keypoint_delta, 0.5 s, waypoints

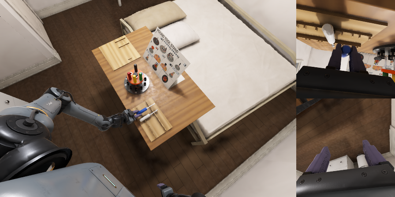R 77 843 -239, -24 97 -6, 27 0 -96, 80. L -74 942 244, 64 65 40, -53 0 85, 23. Base. Camera 1014, 0 93 36, 100 0 0

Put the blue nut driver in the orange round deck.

R500500500 L590326601492548402451548435 B500500500
